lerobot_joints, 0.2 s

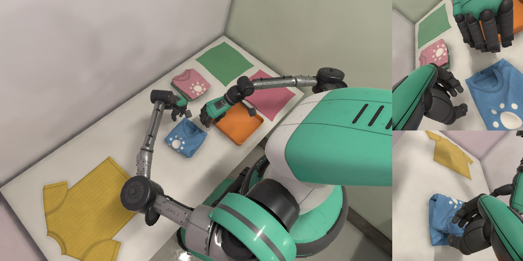R joints 41 67 -54 127 79 -49 -20, 373 -111 133, 4 8 -100, 35 93 9, 21, tips 15 28 125, 21 64 125, 4 64 125, -13 65 122, -28 67 109. L joints 70 22 -72 83 78 -69 -26, 497 -29 132, -3 15 -99, -17 97 15, 21, tips 15 -29 124, 21 -65 126, 4 -65 125, -13 -65 121, -27 -67 110. Torso joints 276. Base. Camera 140 344 992, 26 -39 -88, -71 -69 10
{"right_j1.pos": 40.6, "right_j2.pos": 66.7, "right_j3.pos": -53.8, "right_j4.pos": 127.4, "right_j5.pos": 78.6, "right_j6.pos": -48.7, "right_j7.pos": -20.4, "right_grip.pos": 22, "right_thumb_x.pos": 15.0, "right_thumb_y.pos": 28.4, "right_thumb_z.pos": 124.6, "right_index_x.pos": 20.8, "right_index_y.pos": 64.3, "right_index_z.pos": 125.1, "right_middle_x.pos": 3.9, "right_middle_y.pos": 64.4, "right_middle_z.pos": 125.1, "right_ring_x.pos": -12.7, "right_ring_y.pos": 64.9, "right_ring_z.pos": 121.9, "right_little_x.pos": -27.8, "right_little_y.pos": 67.1, "right_little_z.pos": 109.4, "left_j1.pos": 70.1, "left_j2.pos": 21.9, "left_j3.pos": -71.8, "left_j4.pos": 82.6, "left_j5.pos": 78.4, "left_j6.pos": -68.9, "left_j7.pos": -26.1, "left_grip.pos": 22, "left_thumb_x.pos": 15.1, "left_thumb_y.pos": -28.7, "left_thumb_z.pos": 124.2, "left_index_x.pos": 21.1, "left_index_y.pos": -64.9, "left_index_z.pos": 125.5, "left_middle_x.pos": 3.8, "left_middle_y.pos": -65.1, "left_middle_z.pos": 125.1, "left_ring_x.pos": -12.7, "left_ring_y.pos": -64.9, "left_ring_z.pos": 121.3, "left_little_x.pos": -27.4, "left_little_y.pos": -67.0, "left_little_z.pos": 109.5, "t1.pos": 276.4, "forward.pos": 0.0, "left.pos": 0.0, "turn_left.pos": 0.0}

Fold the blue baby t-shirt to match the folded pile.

{"right_j1.pos": 40.5, "right_j2.pos": 67.0, "right_j3.pos": -53.7, "right_j4.pos": 127.6, "right_j5.pos": 78.4, "right_j6.pos": -48.5, "right_j7.pos": -19.8, "right_grip.pos": 22, "right_thumb_x.pos": 15.2, "right_thumb_y.pos": 28.2, "right_thumb_z.pos": 124.5, "right_index_x.pos": 20.8, "right_index_y.pos": 64.4, "right_index_z.pos": 125.1, "right_middle_x.pos": 4.0, "right_middle_y.pos": 65.0, "right_middle_z.pos": 125.2, "right_ring_x.pos": -12.8, "right_ring_y.pos": 64.9, "right_ring_z.pos": 121.8, "right_little_x.pos": -27.3, "right_little_y.pos": 67.7, "right_little_z.pos": 109.7, "left_j1.pos": 70.2, "left_j2.pos": 21.9, "left_j3.pos": -71.9, "left_j4.pos": 82.5, "left_j5.pos": 78.3, "left_j6.pos": -68.9, "left_j7.pos": -26.1, "left_grip.pos": 26, "left_thumb_x.pos": 15.1, "left_thumb_y.pos": -25.7, "left_thumb_z.pos": 124.2, "left_index_x.pos": 21.1, "left_index_y.pos": -67.9, "left_index_z.pos": 125.5, "left_middle_x.pos": 3.8, "left_middle_y.pos": -68.1, "left_middle_z.pos": 125.1, "left_ring_x.pos": -12.7, "left_ring_y.pos": -67.9, "left_ring_z.pos": 121.3, "left_little_x.pos": -27.4, "left_little_y.pos": -70.0, "left_little_z.pos": 109.5, "t1.pos": 276.4, "forward.pos": 0.1, "left.pos": 0.2, "turn_left.pos": 0.0}
